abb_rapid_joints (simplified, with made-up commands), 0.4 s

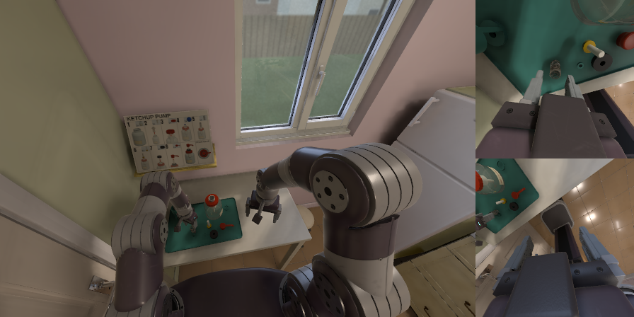R joints -12 -1 19 127 1 35 31, 319 -131 396, 0 1 -100, -33 -94 -1, 94. L joints 4 60 27 80 0 14 -32, 456 214 97, -1 0 -100, -48 -88 0, 46. Torso joints 897. Base. Camera 25 -8 979, 73 -7 -68, -10 -99 0
T_ROB_R: MoveAbsJ [-12.4,-1.5,18.9,127.1,0.5,35.1,31.1], v10, fine, tool0;
T_ROB_R: g_MoveTo 94.0;
T_ROB_L: MoveAbsJ [3.5,59.6,26.9,79.5,-0.2,14.3,-32.2], v10, fine, tool0;
T_ROB_L: g_MoveTo 45.8;
Set_torso [897.3];
Set_base [0.0,0.0,0.0];

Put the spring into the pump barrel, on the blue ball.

T_ROB_L: MoveAbsJ [3.4,63.7,27.3,76.8,-0.2,12.5,-32.1], v80, fine, tool0;
Set_base [-0.1,-0.1,0.0];
